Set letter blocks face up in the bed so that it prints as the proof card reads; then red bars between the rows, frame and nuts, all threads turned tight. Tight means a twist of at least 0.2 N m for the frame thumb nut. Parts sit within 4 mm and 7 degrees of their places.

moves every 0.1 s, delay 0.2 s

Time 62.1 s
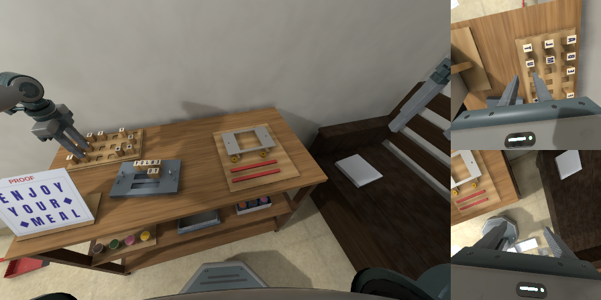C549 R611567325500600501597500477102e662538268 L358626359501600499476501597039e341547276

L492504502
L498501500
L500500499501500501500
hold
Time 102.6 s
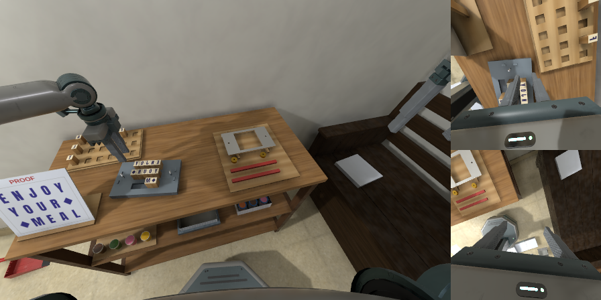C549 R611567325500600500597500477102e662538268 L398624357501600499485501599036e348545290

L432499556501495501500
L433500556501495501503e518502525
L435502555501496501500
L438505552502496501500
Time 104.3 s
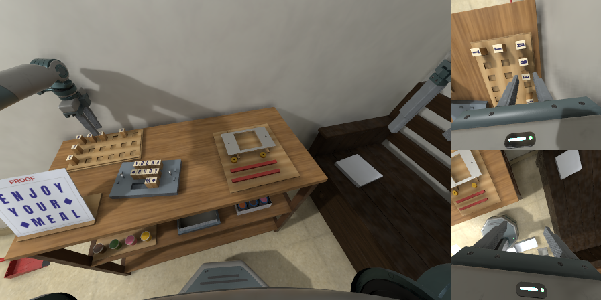C549 R611567325500600500597500477102e662538268 L356630392500600500475500597039e361552307

L500515499
L501508499
hold
L501500499500500500481
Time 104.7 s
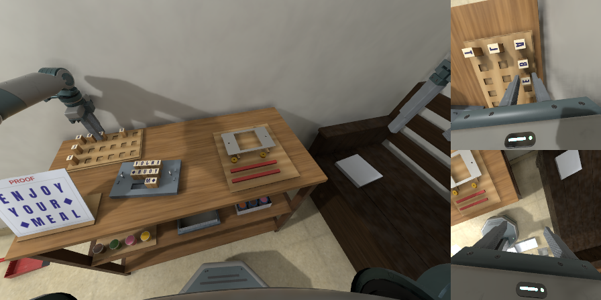C549 R611567325500600500597500477102e662538267 L356637392500600500475500597034e362555308

L500499499
hold
hold
hold
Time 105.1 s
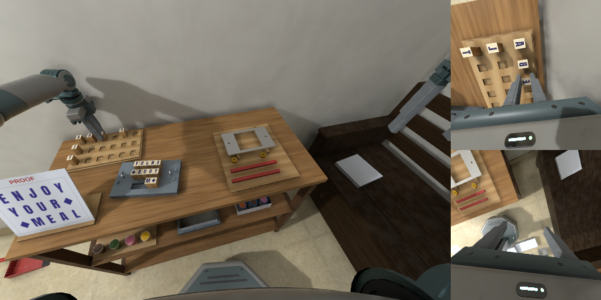C549 R611567325500600500597500477102e662538268 L356638392500600500475500597023e362555308

hold
L500485499500500500490
L500471499e500484500
L502458497
L506454492
L517459481501501500500
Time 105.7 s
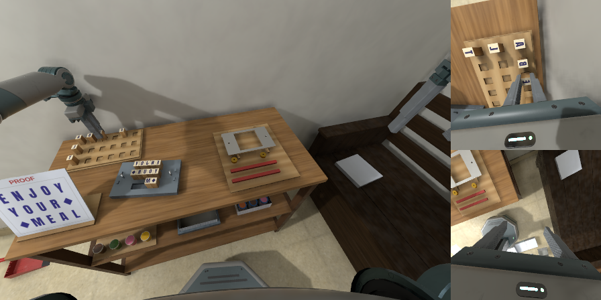C549 R611567325500600500597500477102e662538267 L356633392500600500475500597023e361551307

L530468469502503500500
L543480456502504500500e471487462
L552489447502504500500e472492461
L557496442502505499500e476493464
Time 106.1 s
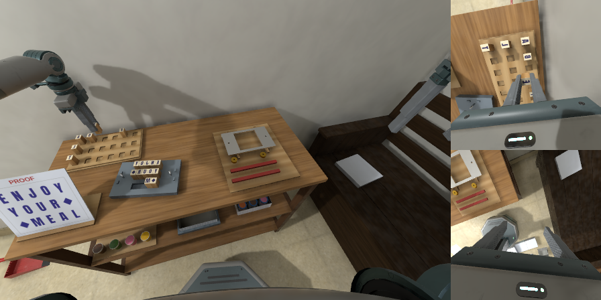C549 R611567325500600500597500477102e662538267 L363620386499600502477498597023e353545298

L560499440502505499500e480497468
L561500439502505499500
L560501439502505499500
L560501439502505499500
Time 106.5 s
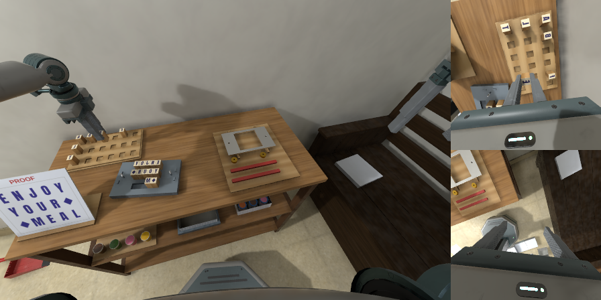C549 R611567325500600500597500477102e662538268 L381618368498600506482494598023e346543286

L560501440502505499500
L560501440502505499500
L559501441502505500500e501498503
L553505446501505500500e504499509
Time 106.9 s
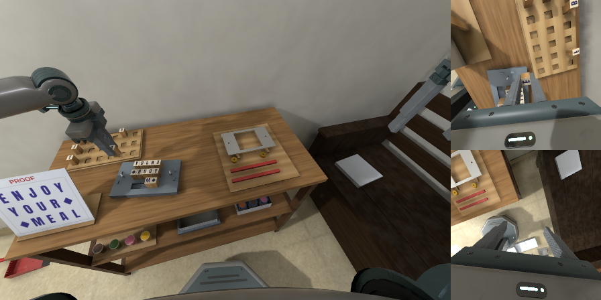C549 R611567325500600500597500477102e662538268 L400619350498600509487490599023e343544281

L545510455501504500500e507501514
L533517468e506506514
L522522480500502499500
L513525490
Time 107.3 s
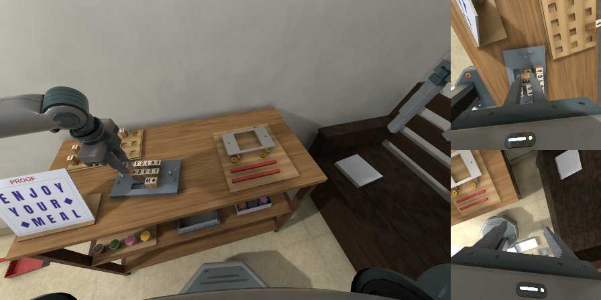C549 R611568325500600500597500477102e662538268 L417621333498599512492488599023e345544285

L508525495
L504518498
hold
L500503499
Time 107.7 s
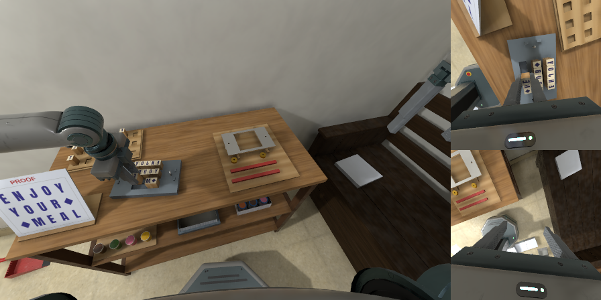C549 R611568325500600500597500477102e662538268 L421629330499599512493488599023e346548287

hold
hold
hold
L500500499
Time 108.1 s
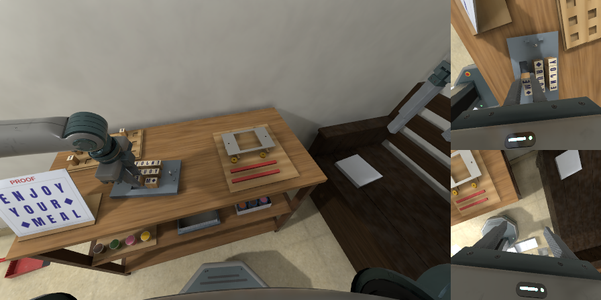C549 R611568325500600500597500477102e662538268 L422631330499599512493488599023e346549287

L502502499
L503504499
L504505499
L504505500
L503506499
L502506499
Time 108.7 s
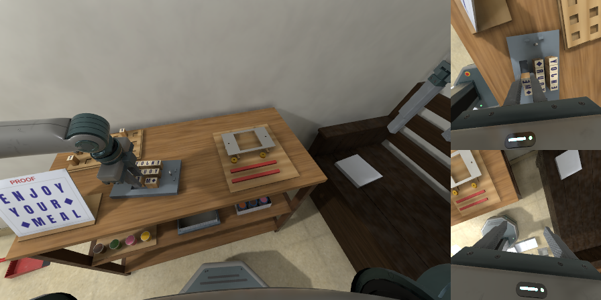C549 R611568325500600500597500477102e662538268 L423632330499599512493488599023e347550289

L501505498
L500503497
L499502498498500500500
L499501499495500500500
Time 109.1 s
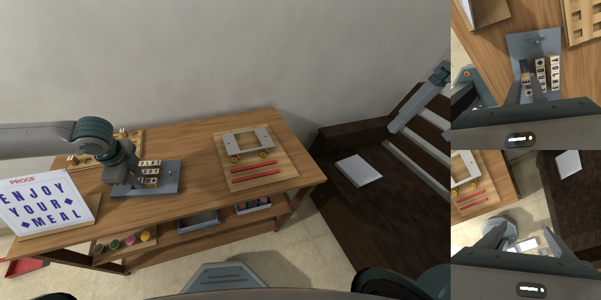C549 R611568325500600500597500477102e662538268 L423634330499599512493488599023e347551289

L499501500492500500500
L500501501490500500500
L500503501492500500500
L501504500
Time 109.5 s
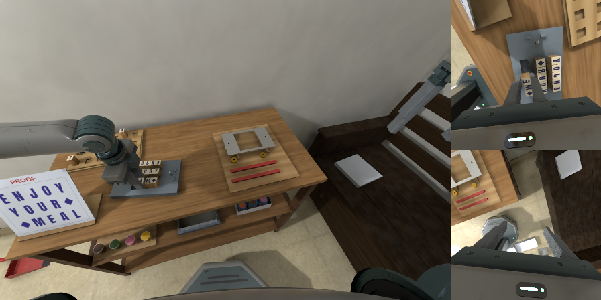C549 R611568325500600500597500477102e662538268 L423635330499600506493494600023e348551292

L501505500
L501505500
hold
hold
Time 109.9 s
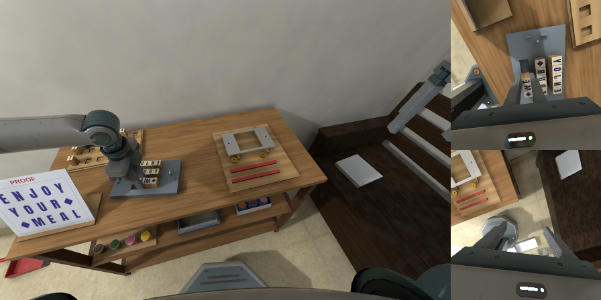C549 R611568325500600500597500477102e662538268 L424636330499600500493500600023e350551293

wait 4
L499500499
hold
hold
L499500499500500500510
L499500499500500500506
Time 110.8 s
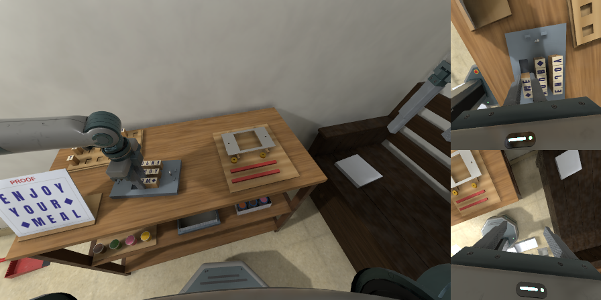C549 R611568325500600500597500477102e662538268 L424637330499600500493500600023e350552294

hold
hold
L500496499
Re500499500 L500484499e500489500
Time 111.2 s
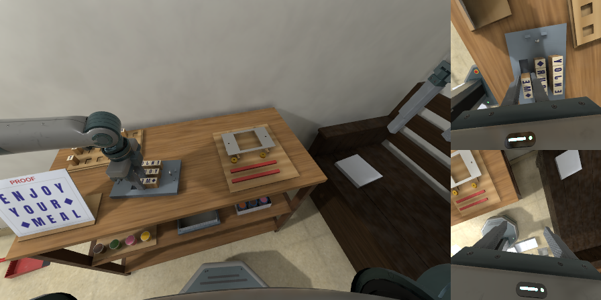C549 R611568325500600500597500477102e662538268 L424637330499600500493500600029e350552293

L497473501
L489468506500499500500
L476470514500498500500
L458478525500497500500
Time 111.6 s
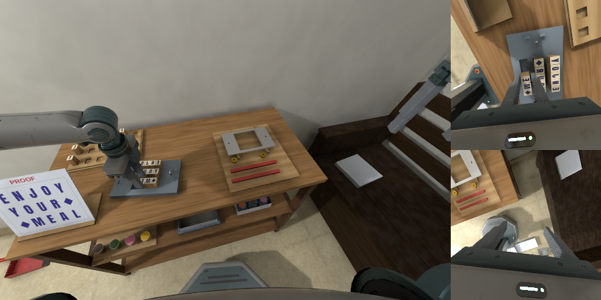C549 R611568325500600500597500477102e662537268 L423631331499600500493500600029e349547292

L444486534500496500503
L434493540500496500500
L429497542500496500500e491499483
L428499543500496500500
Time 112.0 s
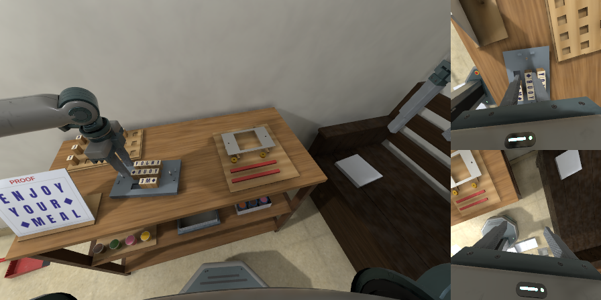C549 R611568325500600501597500477102e662537268 L407625341500600500489500599032e345546285

L427499544501496500503
L427499544501496501500
L427499544501496501500
L427500544501495501500e507502513
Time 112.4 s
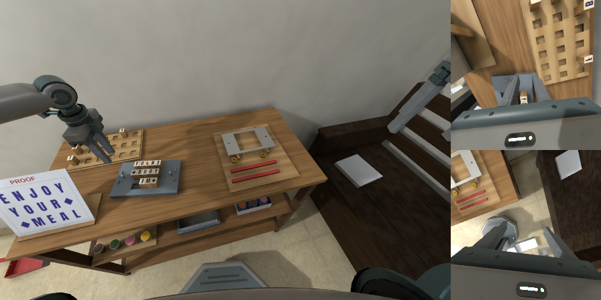C549 R611568325500600501597500477102e662538268 L384625355501600499485501599035e343546282

L428500545501495501503e511500519
L427499545501496501500e516500528
L429500544501496501500
L434502540
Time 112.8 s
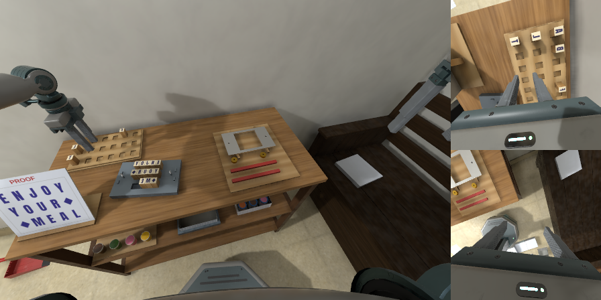C549 R611567325500600501597500477102e662537268 L360625370501600499480501598038e346546287

L440505537501497502500
L451509530501497502500
L463514523501497502503
L478512514
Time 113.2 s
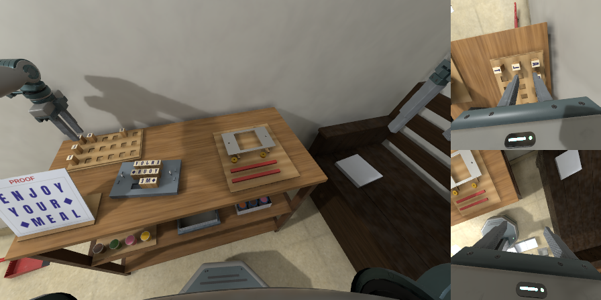C549 R611567325500600501597500477102e662537267 L340626382501600499476501597038e354549300

L489508507
L496503502
hold
hold
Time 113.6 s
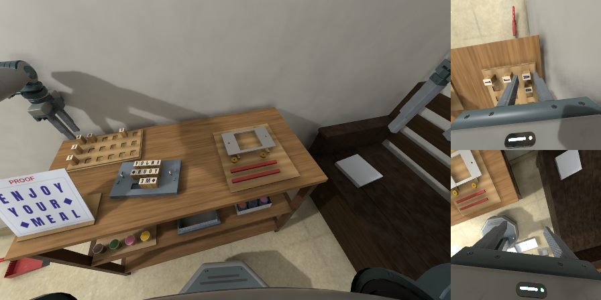C549 R611567325500600500597500477102e662537267 L334629386501600499475501597041e359552305

hold
hold
hold
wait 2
L501498498
